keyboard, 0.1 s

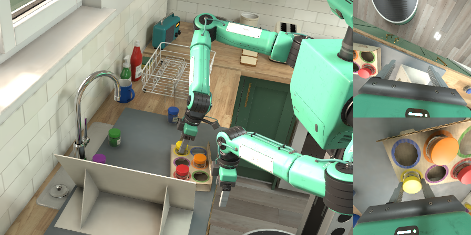R 114 984 1299, -21 98 -1, 0 -1 -100, 47. L 228 907 969, -1 100 0, 2 0 -100, 90. Base. Camera 1071, 5 55 83, 100 -9 0

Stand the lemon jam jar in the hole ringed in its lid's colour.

R> z15
